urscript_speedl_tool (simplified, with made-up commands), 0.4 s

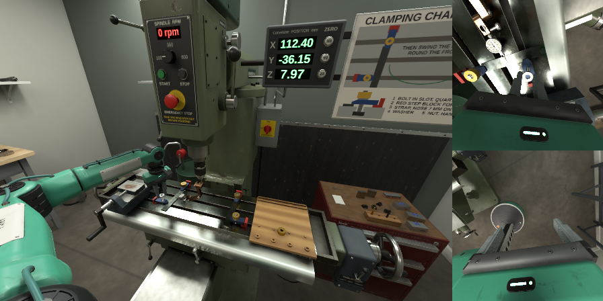R 538 171 -30, 0 100 0, 85 0 -53, 110. L -301 496 622, 0 100 0, -74 0 -67, 23. Base. Head 32 24. Camera 552, 0 41 91, 100 0 0

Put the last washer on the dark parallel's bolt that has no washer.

right: speedl(in_tool([0.000, 0.000, 0.000, 0.00, 0.00, 0.00]), a=5)
right: rq_move(0)
left: speedl(in_tool([0.013, 0.000, 0.003, 0.00, 0.00, 0.00]), a=5)
left: rq_move(255)
set_base([0.000, 0.000, 0.000])
set_head([0.00, 0.00])
